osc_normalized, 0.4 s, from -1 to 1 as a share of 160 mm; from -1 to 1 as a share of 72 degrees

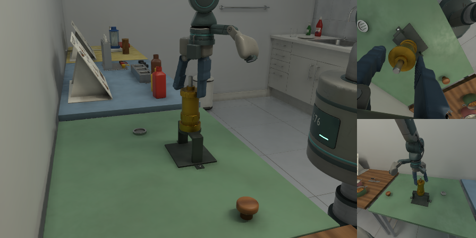R 521 -24 202, 1 0 -100, -73 68 0, 67. Base. Camera 639 797 443, -7 -93 -36, -100 7 0

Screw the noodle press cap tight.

[-0.037, -0.167, -0.001, 0.000, -0.001, 0.707, -0.49, 0.000, 0.000, 0.000]
